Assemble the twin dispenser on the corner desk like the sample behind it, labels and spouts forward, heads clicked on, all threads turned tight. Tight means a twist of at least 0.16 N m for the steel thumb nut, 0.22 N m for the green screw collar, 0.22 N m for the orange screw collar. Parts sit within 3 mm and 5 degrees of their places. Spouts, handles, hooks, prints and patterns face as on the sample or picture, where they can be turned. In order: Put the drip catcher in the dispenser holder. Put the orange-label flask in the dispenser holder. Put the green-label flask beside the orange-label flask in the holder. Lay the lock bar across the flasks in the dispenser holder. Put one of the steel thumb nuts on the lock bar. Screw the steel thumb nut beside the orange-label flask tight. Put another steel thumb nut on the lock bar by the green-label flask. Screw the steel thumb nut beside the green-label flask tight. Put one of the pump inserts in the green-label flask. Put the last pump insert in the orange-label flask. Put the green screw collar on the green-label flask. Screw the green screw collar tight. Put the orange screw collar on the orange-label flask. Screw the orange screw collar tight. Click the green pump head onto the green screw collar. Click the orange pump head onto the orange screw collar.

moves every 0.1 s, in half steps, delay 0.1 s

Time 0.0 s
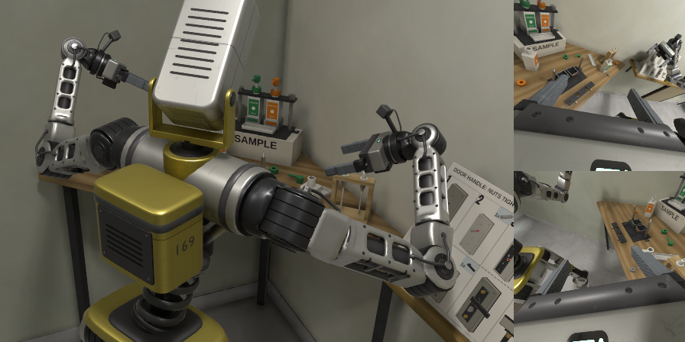C527 R548636546419544540542495590110e583653464 L432621614589544509522475406110e380653564

hold
R500496500 L500496500
R500484500e500482500 L500482500e500482500
R500466500e500466500 L500466500e500466500
R500454500e501456503 L500454500e499456502
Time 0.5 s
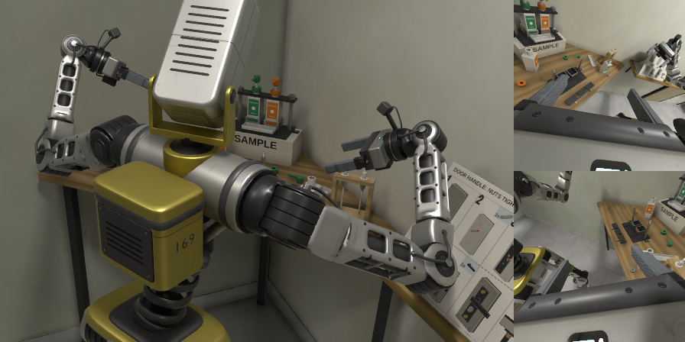C527 R548634546419544540542495590110e583651465 L432618614589544509522475406110e380651564

R500450500e503456504 L500450500e498452504
R500454500e501458503 L500454500e499456502
R500460500e500460500 L500460500e500460500
R500462500e500460500 L500462500e501462498
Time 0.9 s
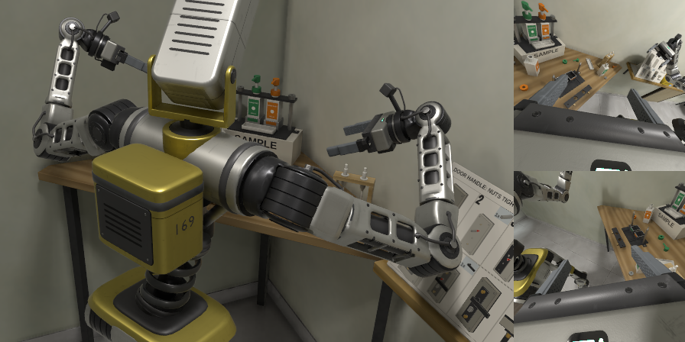C527 R548623546419544540542495590110e583642465 L432608614589544509522475406110e380641564

R500462500e498460499 L500462500e501462498
R500462500e499460497 L500462500e501462498
R500470500e498464495 L500470500e502468496
R500486500e497480496 L500486500e502482496
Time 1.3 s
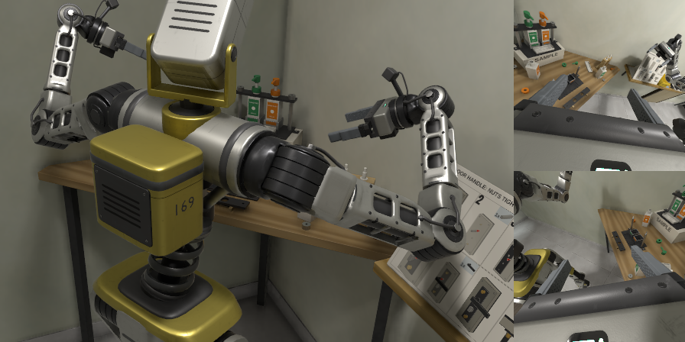C527 R548616546419544540542495590110e583633465 L432600614589544509522475406110e380633564

hold
hold
hold
hold
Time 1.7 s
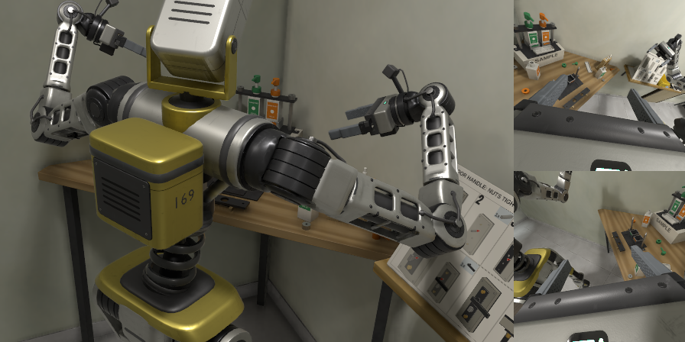C527 R548614546419544540542495590110e583630464 L432599614589544509522475406110e380631564

hold
B500500503
B500500510
B500500518
B500500526
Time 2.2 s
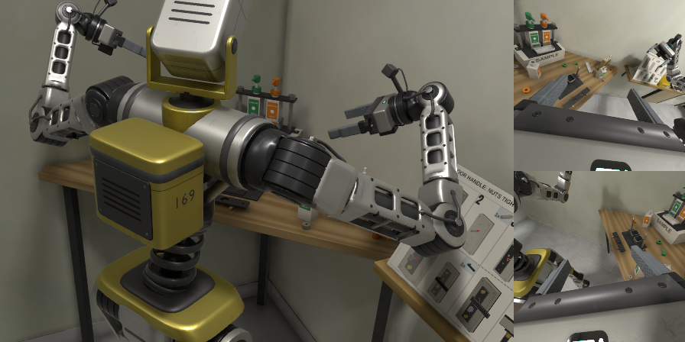C527 R547614547419544539541495591110e583630466 L430599613589544510523475406110e379630563

L498500499 B500500534
R497500501 B500500542
L498500499 B500500549
B500500555
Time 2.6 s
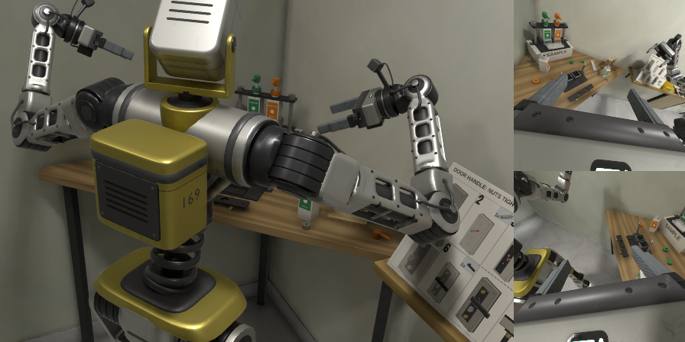C527 R539614554415544531532495595110e583630478 L416599609588544519532475409110e371631553

B500500561
B500500566
L498500499 B500500571
B500500575
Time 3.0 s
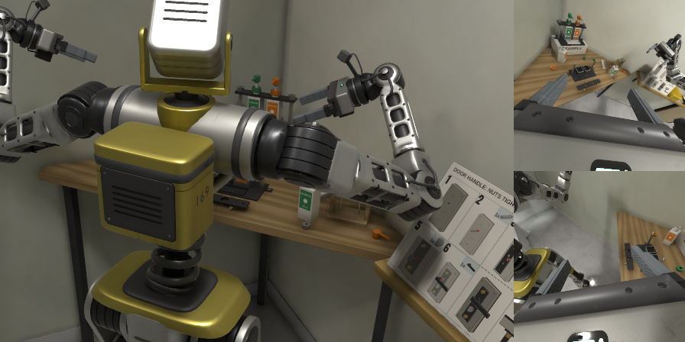C527 R523614567411544515514495599110e581630499 L393599597583544534548475416110e358631535

B500500578
B500500580
B500500581
B500500582
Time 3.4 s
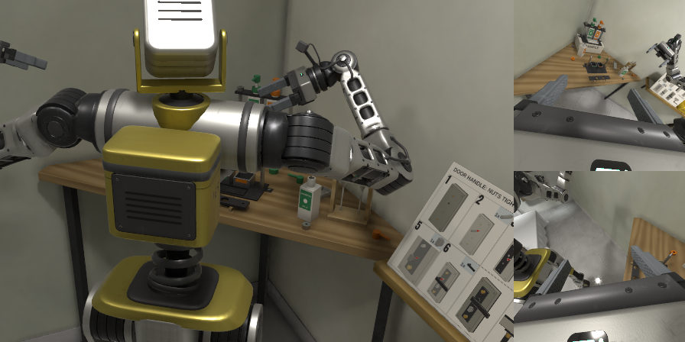C527 R500614577410544493490495599110e572630525 L366599577572544553567475430110e347631508

B500500582
B500500581
B500500579
B500500576
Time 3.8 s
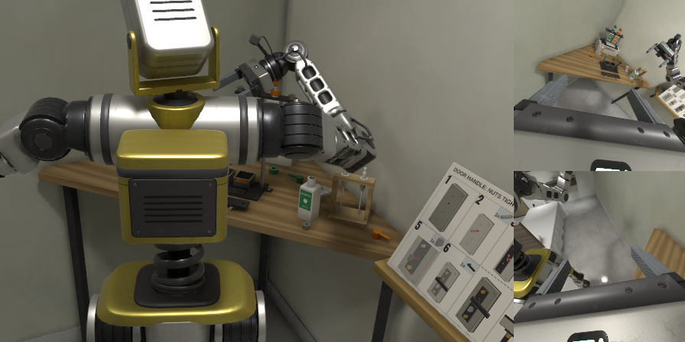C527 R474614583415544471466495594110e556630550 L344599549557544569582475449110e343631477

B500500573
B500500569
B500500564
B500500558
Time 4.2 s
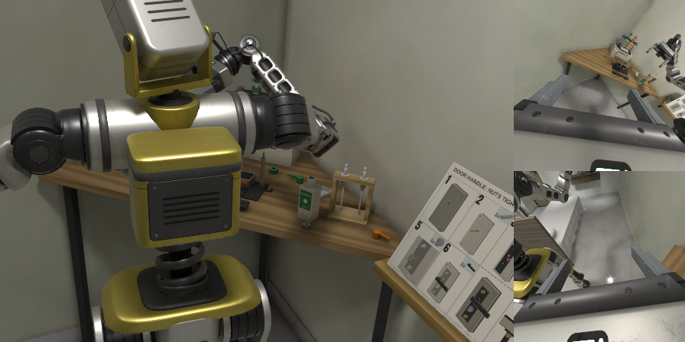C527 R449614582423544453446495584110e537630569 L330599519540544580591475468110e345631450

B500500551
B500500544
L501500503 B500500538
B500500530
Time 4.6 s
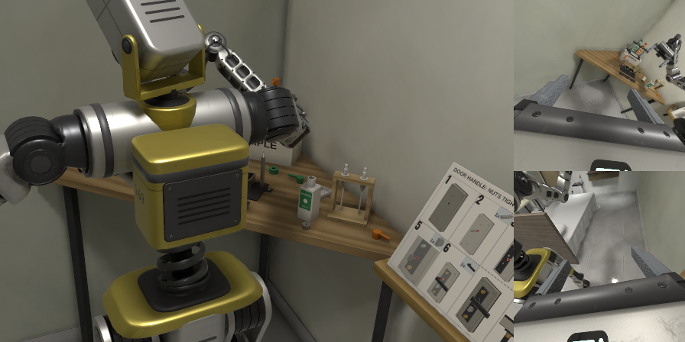C527 R434614578431544442434495575110e521630579 L325599499528544585595475482110e351631431

B500500522
R502500501 B500500514
L501500503
R502500501 B502500496
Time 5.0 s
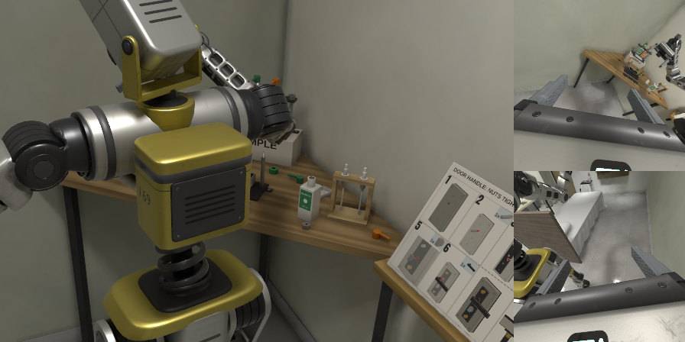C527 R425614575436544437428495569110e514630582 L324599487520544587596475490110e355631423

B507500486
L499500502 B513500476
R500500504 L498500504 B518499466
L500500504 B523499456
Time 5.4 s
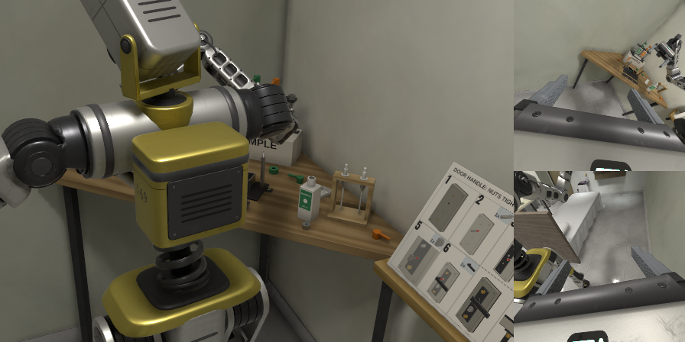C527 R428614579434544439431495572110e516630583 L323598495524544587596475487110e351631429

B527499447
B530499440
R500502500 L499500502 B534498434
L501500503 B537497429
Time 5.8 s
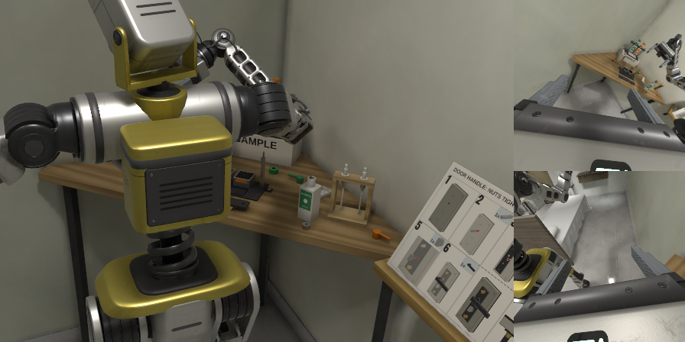C527 R437614592426544448441495580110e527630584 L322598522535544583593475474110e340630457

B539497424
R502500501 B539497422
B540497421
B540497421
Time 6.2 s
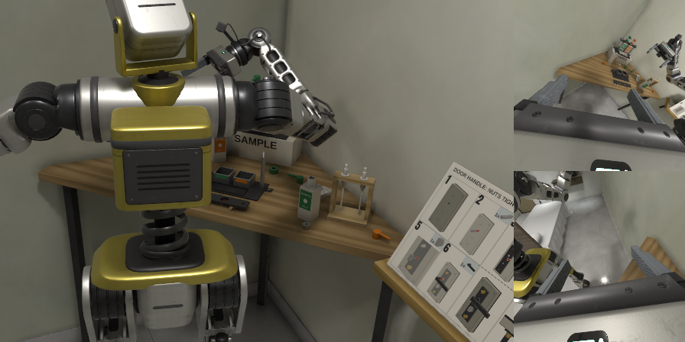C527 R459614612416544468463495593110e542630582 L330599574554544571584475452110e331630501

B539497423
B537497427
B535498431
R500500500 B532498437
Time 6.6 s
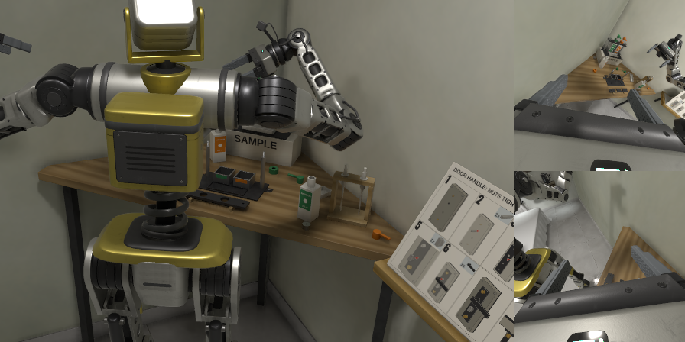C527 R483614625411544489485495599110e557630576 L349599618570544556570475433110e333630547

B528499444
B524499452
L497498496 B520499461
B515499471
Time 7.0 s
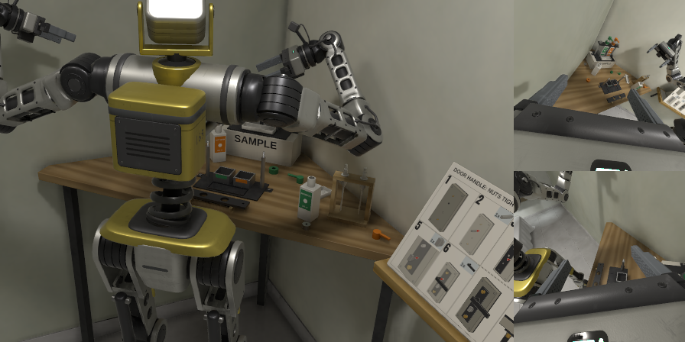C527 R503614631410544505503495600110e567630570 L370599647578544543557475422110e342630581

R498500499 B510500481
L497500496 B504500491
R496498500
hold
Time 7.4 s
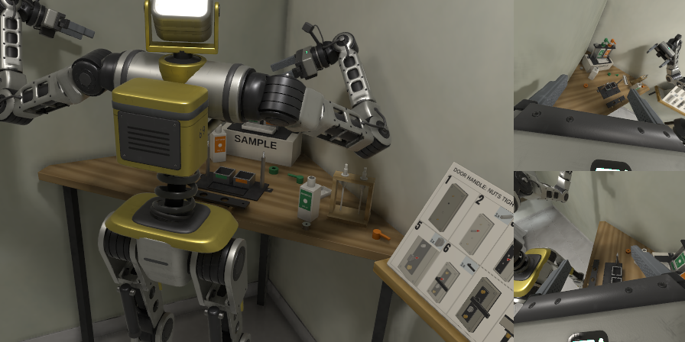C527 R510614632411544510509495599110e571630567 L378599657581544538552475419110e346630592

R500500500
hold
hold
hold
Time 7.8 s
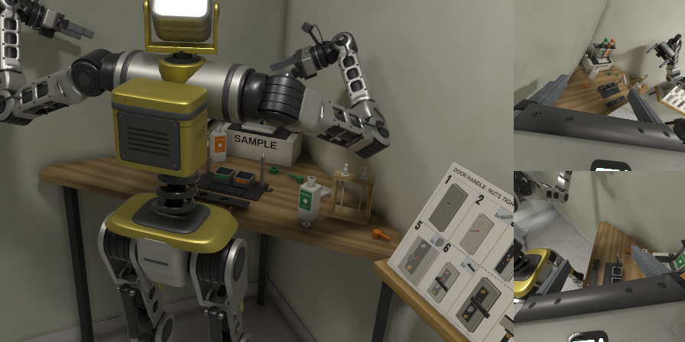C527 R510614632411544510509495599110e571630568 L378599656581544539553475419110e346631592

R500500504498504508500
R501500512495508518500
R501500514494510524500
R501500516492512528500
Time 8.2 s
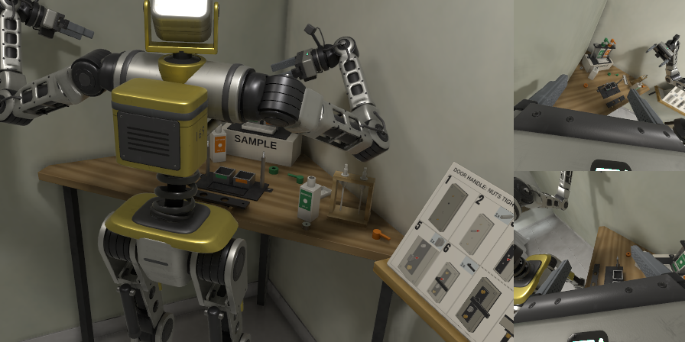C527 R510614633408536513513498599110e570632567 L378599656581544539553475419110e346631592

R501502519490516528500
R502500522488516532500
R504500522489516533500
R504500522489516533500
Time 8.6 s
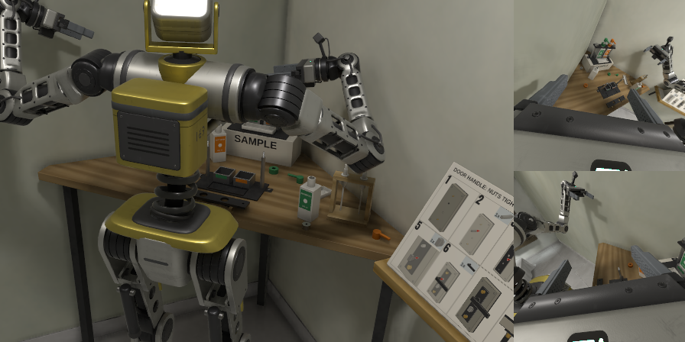C527 R510614638404516521523511597110e568638563 L378599656581544539553475419110e346631592

R505502521488518532500
R507502522486518531500
R507502522486516531500
R507502522485516533500
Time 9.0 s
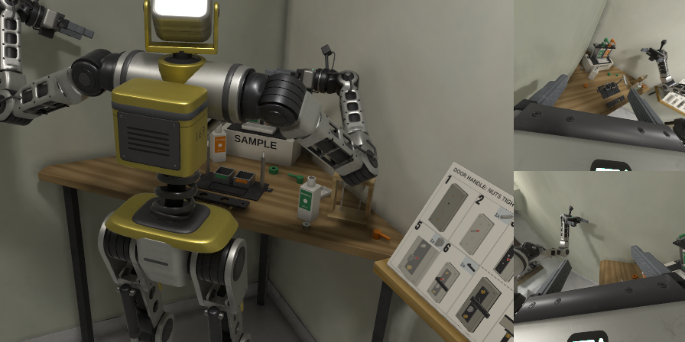C527 R512614643406496533531526591110e564645559 L378598656581544539553475419110e346631592

R507504522486516531500
R507502522484516530500
R508504523482516529500
R508506523481516531500
